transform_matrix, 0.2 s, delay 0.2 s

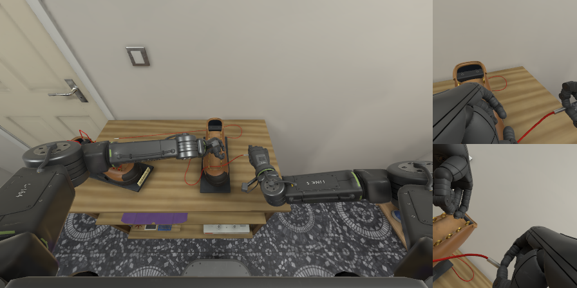R 510 -134 195, 65 7 -76, 75 11 65, 0, tips 16 32 90, 16 43 91, 6 37 54, -9 36 48, -18 35 44. L 512 -32 196, -10 -63 -77, -99 3 10, 6, tips 15 -26 90, 15 -53 92, 6 -37 62, -8 -34 55, -18 -32 49. Base. Head 0 50. Camera 131 -1 714, 64 0 -77, 0 -100 0
right matrix: -0.127 0.749 0.650 0.510 0.992 0.108 0.069 -0.134 -0.019 0.654 -0.757 0.195; gripper: 0.000; thumb: 0.016 0.032 0.090; index: 0.016 0.043 0.091; middle: 0.006 0.037 0.054; ring: -0.009 0.036 0.048; little: -0.018 0.035 0.044
left matrix: 0.038 -0.994 -0.101 0.512 -0.778 0.034 -0.628 -0.032 0.628 0.102 -0.772 0.196; gripper: 0.006; thumb: 0.015 -0.026 0.090; index: 0.015 -0.053 0.092; middle: 0.006 -0.037 0.062; ring: -0.008 -0.034 0.055; little: -0.018 -0.032 0.049
base: 0.000 0.000 0.000
head: 0.001 0.874

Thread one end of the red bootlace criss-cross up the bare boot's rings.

right matrix: -0.251 0.532 0.809 0.518 0.961 0.234 0.145 -0.125 -0.112 0.814 -0.570 0.215; thumb: 0.016 0.035 0.088; index: 0.016 0.040 0.089; middle: 0.006 0.037 0.055; little: -0.017 0.034 0.044
left matrix: 0.038 -0.994 -0.099 0.513 -0.778 0.033 -0.627 -0.079 0.627 0.101 -0.772 0.212; gripper: 0.007; thumb: 0.015 -0.025 0.090; index: 0.016 -0.053 0.092
head: -0.001 0.873
